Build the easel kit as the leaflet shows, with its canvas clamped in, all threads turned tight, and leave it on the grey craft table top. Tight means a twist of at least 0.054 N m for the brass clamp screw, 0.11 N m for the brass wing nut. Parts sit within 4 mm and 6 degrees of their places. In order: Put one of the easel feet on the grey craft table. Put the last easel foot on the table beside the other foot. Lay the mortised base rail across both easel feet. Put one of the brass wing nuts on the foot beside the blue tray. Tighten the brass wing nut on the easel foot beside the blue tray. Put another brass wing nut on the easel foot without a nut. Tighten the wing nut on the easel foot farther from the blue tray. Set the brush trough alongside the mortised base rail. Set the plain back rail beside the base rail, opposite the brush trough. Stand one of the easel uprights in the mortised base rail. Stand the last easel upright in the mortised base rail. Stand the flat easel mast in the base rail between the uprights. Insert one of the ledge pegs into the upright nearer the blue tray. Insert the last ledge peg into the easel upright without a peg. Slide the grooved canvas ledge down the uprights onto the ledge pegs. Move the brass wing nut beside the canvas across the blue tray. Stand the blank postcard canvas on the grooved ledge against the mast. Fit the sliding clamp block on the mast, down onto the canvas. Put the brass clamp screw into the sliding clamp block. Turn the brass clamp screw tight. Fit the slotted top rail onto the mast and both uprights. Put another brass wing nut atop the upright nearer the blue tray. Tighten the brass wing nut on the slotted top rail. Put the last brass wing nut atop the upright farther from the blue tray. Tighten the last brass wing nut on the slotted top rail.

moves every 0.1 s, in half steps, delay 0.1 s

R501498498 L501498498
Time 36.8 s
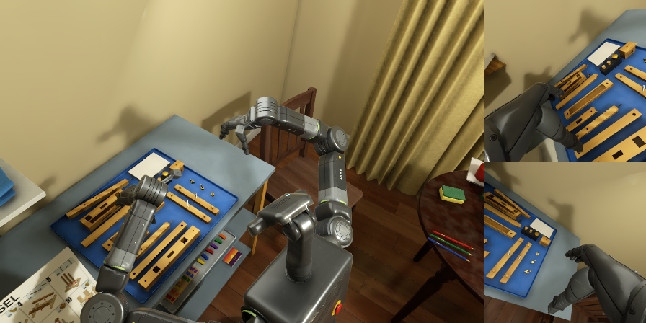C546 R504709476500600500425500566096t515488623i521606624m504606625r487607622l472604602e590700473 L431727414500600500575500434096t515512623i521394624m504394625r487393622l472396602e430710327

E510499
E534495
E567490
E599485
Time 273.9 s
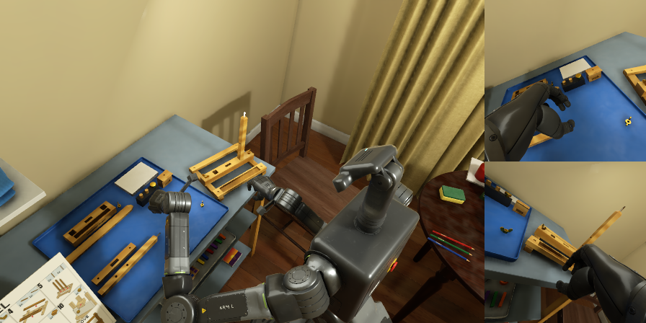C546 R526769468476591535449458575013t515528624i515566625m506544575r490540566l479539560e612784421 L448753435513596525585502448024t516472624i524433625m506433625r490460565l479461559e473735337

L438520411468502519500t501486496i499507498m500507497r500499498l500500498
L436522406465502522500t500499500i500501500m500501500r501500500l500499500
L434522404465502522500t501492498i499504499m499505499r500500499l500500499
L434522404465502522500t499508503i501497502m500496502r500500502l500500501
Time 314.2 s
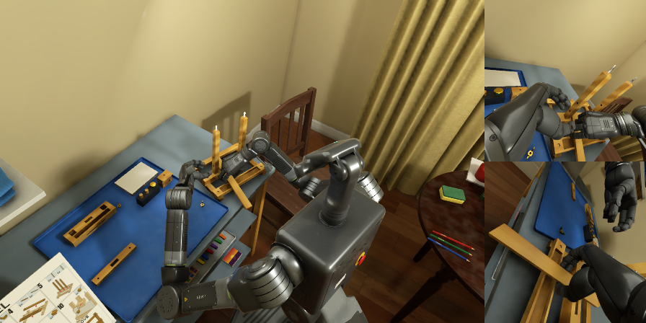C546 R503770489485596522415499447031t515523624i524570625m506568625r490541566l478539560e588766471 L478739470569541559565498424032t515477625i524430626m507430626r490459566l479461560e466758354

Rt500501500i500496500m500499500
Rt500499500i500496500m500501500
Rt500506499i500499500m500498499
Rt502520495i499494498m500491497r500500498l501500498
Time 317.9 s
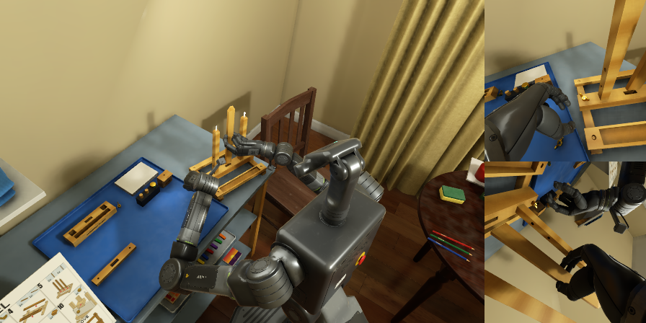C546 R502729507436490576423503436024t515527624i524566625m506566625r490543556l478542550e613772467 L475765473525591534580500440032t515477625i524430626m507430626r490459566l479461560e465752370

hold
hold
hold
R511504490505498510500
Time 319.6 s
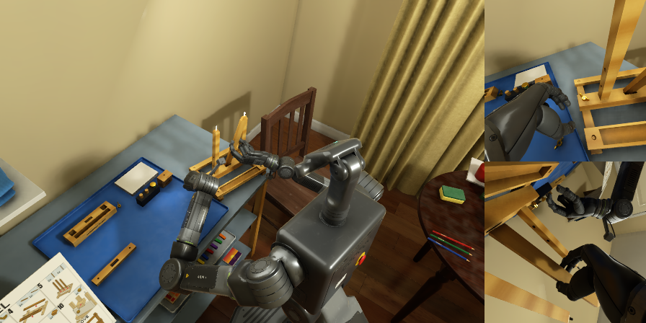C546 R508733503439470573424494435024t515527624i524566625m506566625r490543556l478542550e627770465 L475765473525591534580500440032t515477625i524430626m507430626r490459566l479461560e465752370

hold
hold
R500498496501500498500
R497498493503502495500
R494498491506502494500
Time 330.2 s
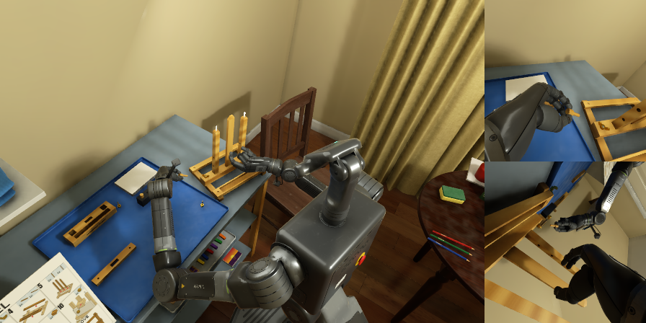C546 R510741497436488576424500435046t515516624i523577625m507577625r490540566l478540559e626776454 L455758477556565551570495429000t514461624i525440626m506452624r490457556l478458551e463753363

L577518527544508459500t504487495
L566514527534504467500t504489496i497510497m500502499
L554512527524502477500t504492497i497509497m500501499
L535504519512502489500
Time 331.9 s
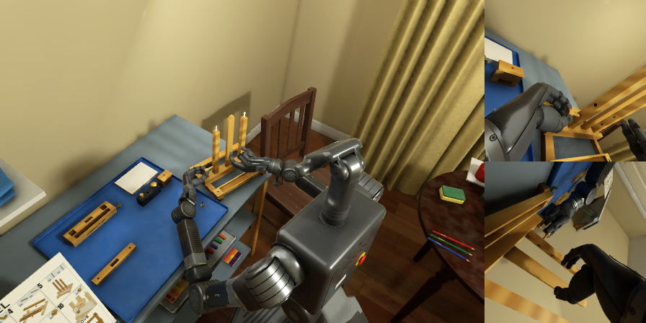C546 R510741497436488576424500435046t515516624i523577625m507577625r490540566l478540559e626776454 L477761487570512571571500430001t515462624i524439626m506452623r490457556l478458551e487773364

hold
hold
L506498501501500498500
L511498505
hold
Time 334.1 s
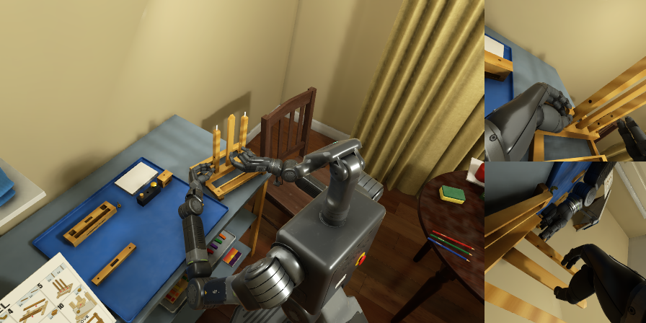C546 R510741497436488576424500435046t515516624i523577625m507577625r490540566l478540559e625776454 L483762492569511571572500430001t515462624i524439626m506452623r490457556l478458551e485771366

Lm500501500
Lt503490497i498510497
Lt501495499i499505499
Lt500501500i501500500m500500499
Li500499500m500499500
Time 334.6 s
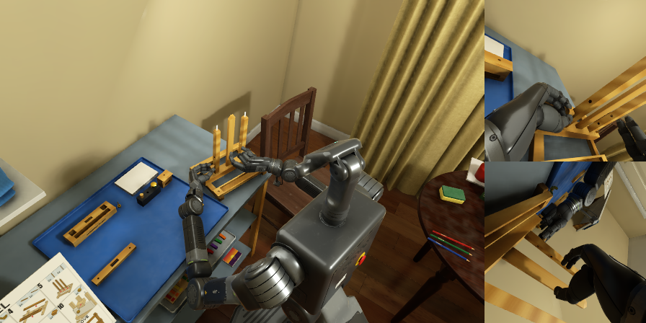C546 R510741497436488576424500435046t515516624i523577625m507577625r490540566l478540559e626776454 L483762492570511571571500430002t515462624i524439626m506452624r490457556l478458551e485771366

Lt500502500i500498500m500498500
Lt500502500i499498500m500497500
Lt500503500i500498500m500496500
Lt500508500i500493499m500486501r500502503l500501503
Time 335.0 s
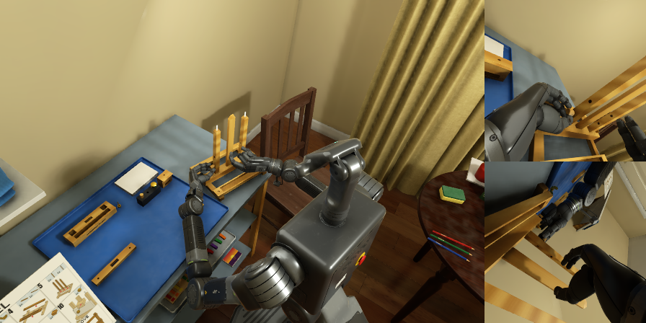C546 R510741497436488576424500435046t515516624i523577625m507577625r490540566l478540559e626776454 L483762492570511571571500430006t515464624i524437626m506450623r490457556l478458551e485771366

Li500495499m500486501r500502504
Lt500506500i500498499m500489501r500502509l501502506
Li500502500m500495501l500501503
Lr500501506l500500503
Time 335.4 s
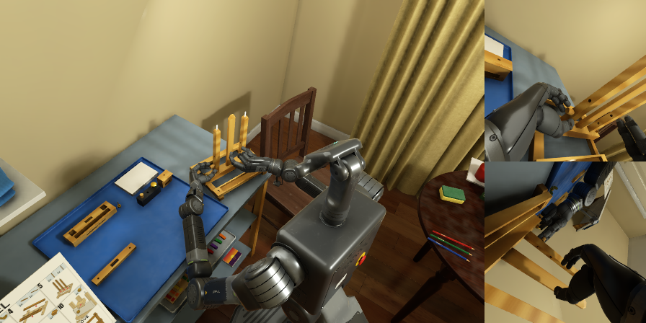C546 R510741497436488576424500435046t515516624i523577625m507577625r490540566l478540559e626776454 L483762492570511571571500430024t515472624i524432625m506435624r490460562l479460556e485771366

Lr499500507l500500502
Lr499500506
hold
L498498496r500500503l500500501
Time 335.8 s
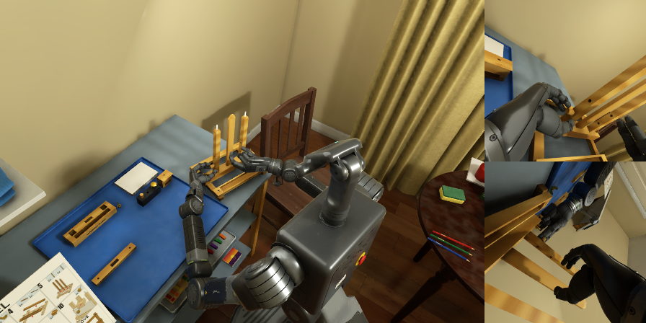C546 R510741497436488576424500435046t515516624i523577625m507577625r490540566l478540559e626776454 L483762492570511571571500430024t515473624i524434625m506434625r489460570l478460558e485771366

L491498492
L485496486495502504500
L482494479488504511500r501500498l501501501
L486492477478506524500r501500495
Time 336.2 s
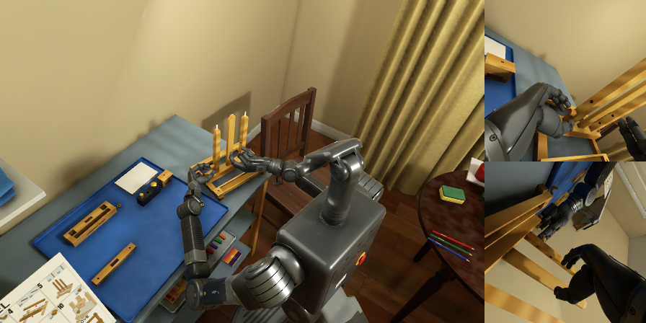C546 R510741497436488576424500435046t515516624i523577625m507577625r490540566l478540559e626776454 L481761490570514570571500429024t515473624i524434625m506434625r490460572l478460559e484771365

L490492478469508535500r500500495
L496490481462510542500r500500498
L497490482462510542500r500500498
L498492485467510538500
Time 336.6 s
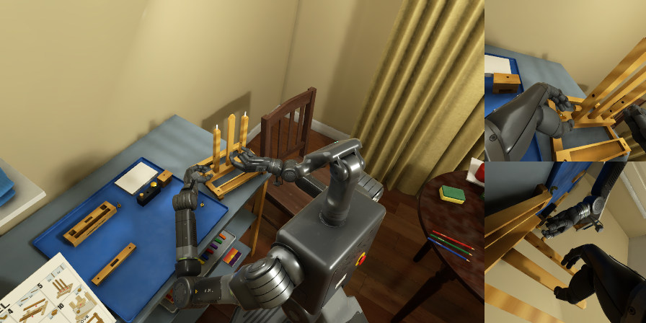C546 R510741497436488576424500435046t515516624i523577625m507577625r490540566l478540559e626776454 L479762486567545560567500425024t515473624i524434625m506434625r490460567l479461560e475765364

L498494487476506527500
L500496493485504517500
hold
L501498498
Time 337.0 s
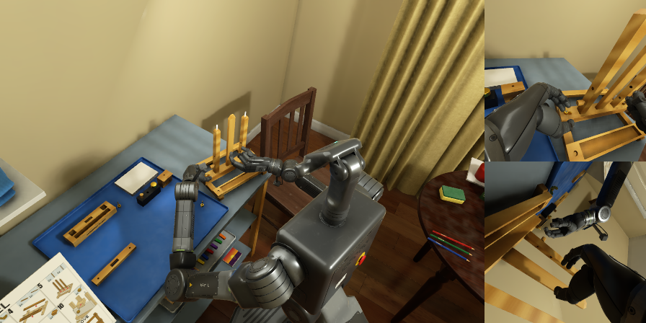C546 R510741497436488576424500435046t515516624i523577625m507577625r490540566l478540559e626776454 L479762484559564549564500423024t515473624i524434625m506434625r490460566l479461560e469758366

hold
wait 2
L512496507500502500500
L521496515
L522496518
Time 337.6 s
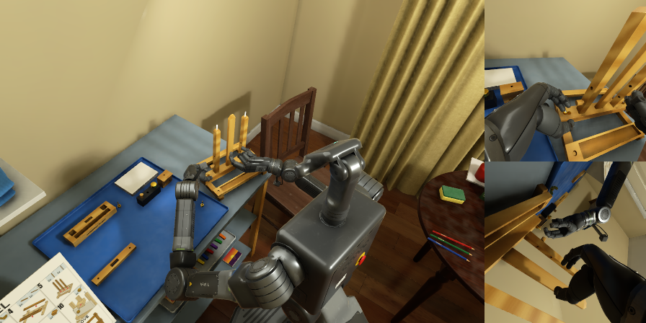C546 R510741497436488576424500435046t515516624i523577625m507577625r490540566l478540559e626776454 L480761485560564548563500422024t515473624i524434625m506434625r490460566l479461560e469758367

L516498512
L512496507
L510496506
hold
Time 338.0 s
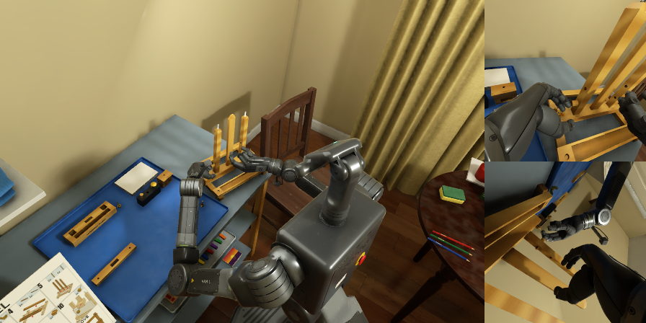C546 R510741497436488576424500435046t515516624i523577625m507577625r490540566l478540559e626776454 L483761487560564548563500422024t515473624i524434625m506434625r490460566l479461560e471758370

L503498499
L492498490
L483498482
L483498485
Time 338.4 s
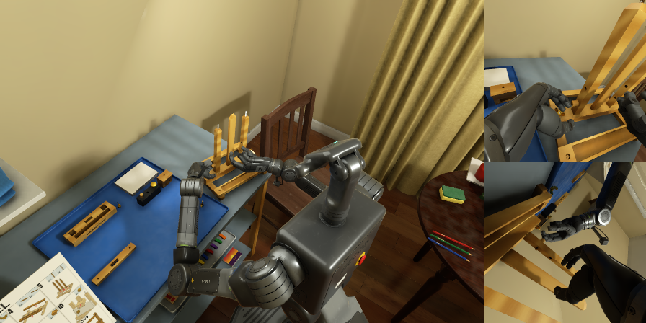C546 R510741497436488576424500435046t515516624i523577625m507577625r490540566l478540559e626776454 L483761487560564548563500422024t515473624i524434625m506434625r490460566l479461560e471758370

hold
hold
hold
hold
hold
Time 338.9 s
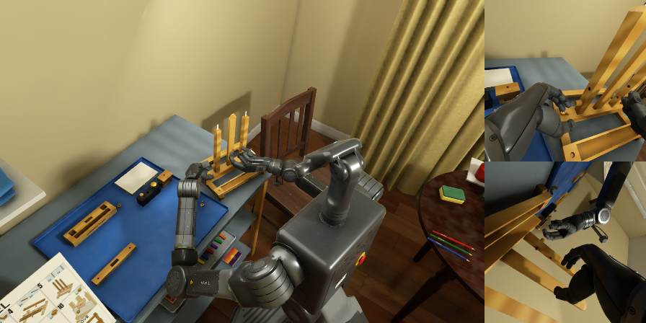C546 R510741497436488576424500435046t515516624i523577625m507577625r490540566l478540559e626776454 L481761486560564548563500422024t515473624i524434625m506434625r490460566l479461560e470758369

R486496489498504499500 L478478482
R465494476497506501500 L462464470
R434486459493510500500 L466466472
R413478446488514500500e355534415
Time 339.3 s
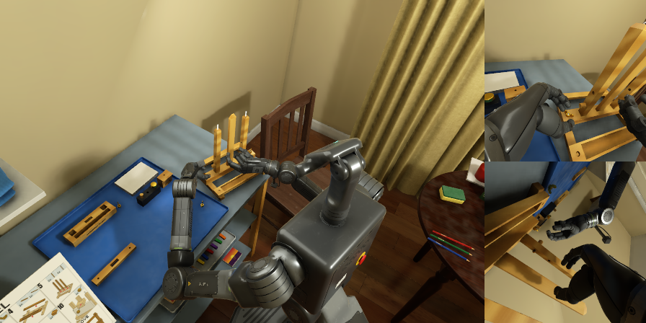C546 R505741495438489578422499437046t515516624i523577625m507577625r490540566l478540559e620779450 L476757482560564548563500423024t515473624i524434625m506434625r490460566l479461560e468756367

R406454444478518498500e332514419
R411432449467520496500e327486444
R435402464455522493500e326456488
R468386483446520488500e336428540
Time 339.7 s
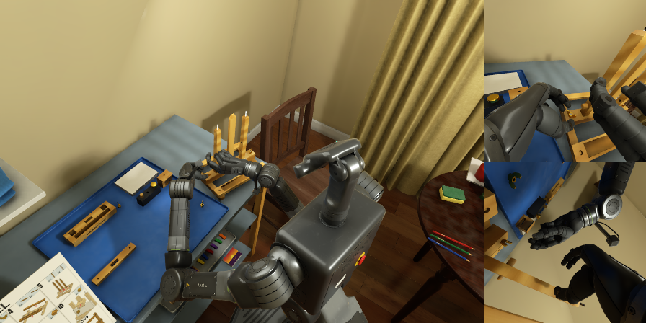C546 R487732484448505585415491449046t515516624i523577625m507577625r490540566l478540559e588782435 L475756481560564548563500422024t515473624i524434625m506434625r490460566l479461560e467756366

R507376504443516486500e359402598
R537382523445512482500e397382636
R565398540453512480500e440378649
R574416548464510482500e479386636
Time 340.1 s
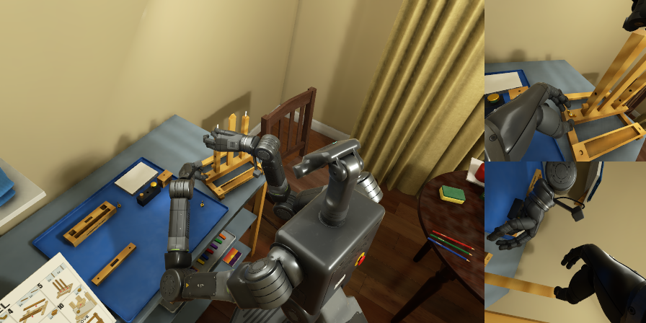C546 R489709486460542581408484463046t515516624i523577625m507577625r490540566l478540559e560764451 L475757481560564548563500422024t515473624i524434625m506434625r490460566l479461560e467756366

R564444545476506490500e508418604
R544466532484504495500e520450569
R523486516
hold
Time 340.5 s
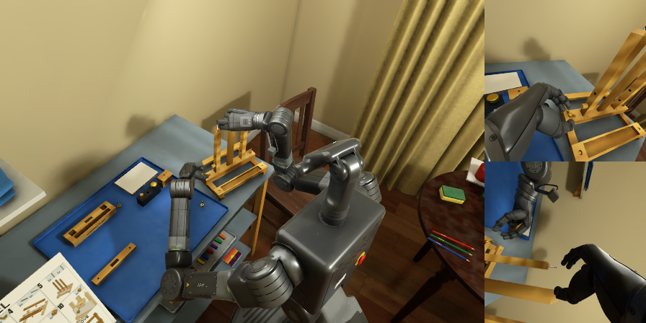C546 R500700494467557575406485470046t515516624i523577625m507577625r490540566l478540559e559747473 L476757482560564548563500422024t515473624i524434625m506434625r490460566l479461560e467756366

hold
hold
hold
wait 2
R503500499
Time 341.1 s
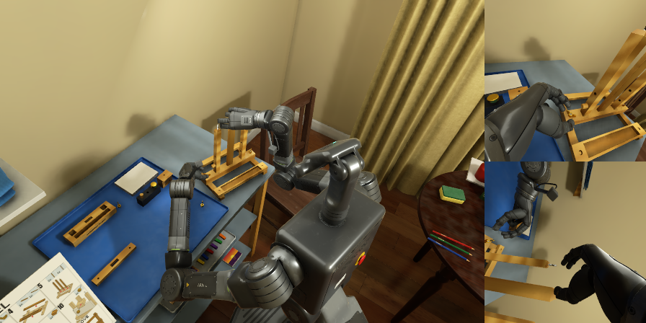C546 R500700494467557575406485470046t515516624i523577625m507577625r490540566l478540559e560746474 L476757481560564548563500422024t515473624i524434625m506434625r490460566l479461560e467756366

hold
L503498499
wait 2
B500499503
B500497513
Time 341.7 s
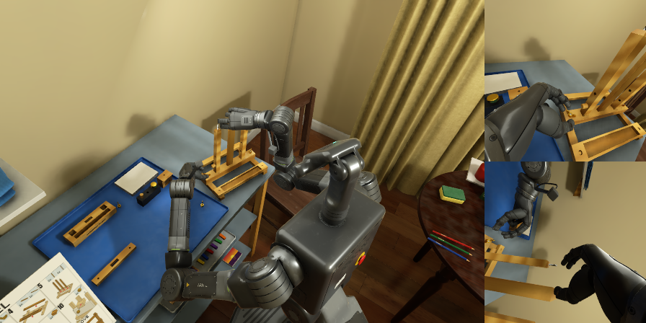C546 R501700494467557575406485470046t515516624i523577625m507577625r490540566l478540559e560746474 L476757482560564548563500422024t515473624i524434625m506434625r490460566l479461560e467756366

B500493528
B500490543
B500487555
B500484564
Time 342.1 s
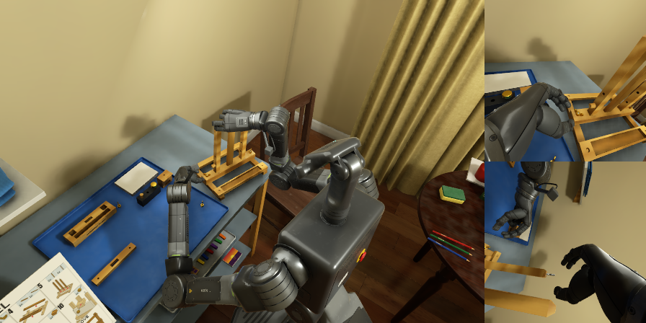C546 R494700490461557573408485463046t515516624i523577625m507577625r490540566l478540559e555746475 L470757476556564553569500427024t515473624i524434625m506434625r490460566l479461560e470756360

B500483571
B500482574
B500482574
B500483570
